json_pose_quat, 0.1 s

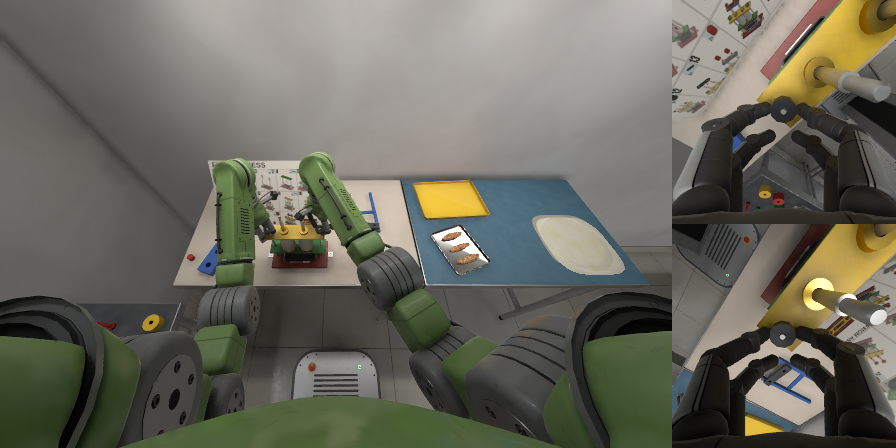R 529 42 1038, 0 -1 -100, 75 67 -1, 25, tips 19 -21 146, 18 20 146, -18 15 145, -18 -15 145. L 506 242 1037, 0 -1 -100, -75 -67 1, 26, tips 18 20 146, 18 -22 147, -18 -17 146, -18 17 146. Base. Camera 105 1 1674, 56 0 -83, -1 -100 0
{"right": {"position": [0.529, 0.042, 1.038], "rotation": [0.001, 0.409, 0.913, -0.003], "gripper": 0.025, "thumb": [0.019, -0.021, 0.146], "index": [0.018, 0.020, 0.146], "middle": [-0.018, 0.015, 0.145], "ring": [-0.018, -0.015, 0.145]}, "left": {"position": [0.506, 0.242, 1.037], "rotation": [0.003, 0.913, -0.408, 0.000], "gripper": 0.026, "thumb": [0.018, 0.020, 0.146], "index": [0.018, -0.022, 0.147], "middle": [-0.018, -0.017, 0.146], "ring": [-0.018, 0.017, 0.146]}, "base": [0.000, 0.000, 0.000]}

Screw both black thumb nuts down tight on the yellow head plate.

{"right": {"position": [0.522, 0.037, 1.038], "rotation": [-0.002, 0.624, 0.781, 0.000], "gripper": 0.009, "thumb": [0.019, -0.016, 0.144], "index": [0.018, 0.013, 0.144], "middle": [-0.018, 0.010, 0.143], "ring": [-0.018, -0.010, 0.143]}, "left": {"position": [0.514, 0.246, 1.037], "rotation": [0.002, 0.782, -0.624, 0.003], "gripper": 0.009, "thumb": [0.018, 0.015, 0.145], "index": [0.018, -0.010, 0.143], "middle": [-0.018, -0.006, 0.142], "ring": [-0.018, 0.006, 0.142]}}
